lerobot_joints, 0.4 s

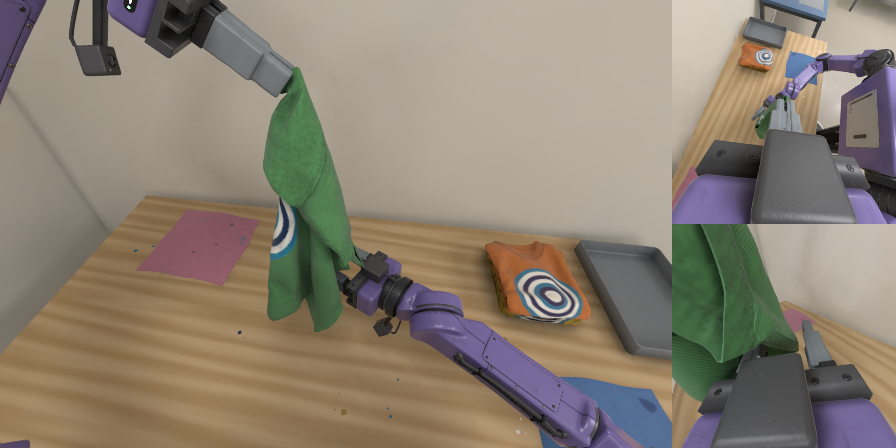R joints 34 34 125 116 -136 -20 14, 504 75 233, 50 86 -4, 86 -50 0, 50. L joints 109 48 122 91 -14 -106 12, 437 112 572, 6 -78 -62, -100 -8 0, 2. Torso joints 741. Base. Head 8 44. Camera 132 12 681, 71 10 -69, 14 -99 0
{"right_j1.pos": 34.4, "right_j2.pos": 33.5, "right_j3.pos": 124.7, "right_j4.pos": 116.1, "right_j5.pos": -135.7, "right_j6.pos": -19.9, "right_j7.pos": 13.9, "right_grip.pos": 53, "left_j1.pos": 108.8, "left_j2.pos": 48.2, "left_j3.pos": 122.2, "left_j4.pos": 90.9, "left_j5.pos": -13.8, "left_j6.pos": -106.1, "left_j7.pos": 12.1, "left_grip.pos": 2, "t1.pos": 740.7, "forward.pos": 0.0, "left.pos": 0.0, "turn_left.pos": 0.0, "pan.pos": 7.9, "tilt.pos": 44.0}

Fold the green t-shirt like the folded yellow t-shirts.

{"right_j1.pos": 34.5, "right_j2.pos": 33.5, "right_j3.pos": 124.7, "right_j4.pos": 116.0, "right_j5.pos": -135.7, "right_j6.pos": -19.9, "right_j7.pos": 13.9, "right_grip.pos": 11, "left_j1.pos": 108.8, "left_j2.pos": 48.2, "left_j3.pos": 122.2, "left_j4.pos": 90.9, "left_j5.pos": -13.7, "left_j6.pos": -106.1, "left_j7.pos": 12.0, "left_grip.pos": 3, "t1.pos": 740.7, "forward.pos": 0.0, "left.pos": 0.0, "turn_left.pos": 0.0, "pan.pos": 7.9, "tilt.pos": 44.0}
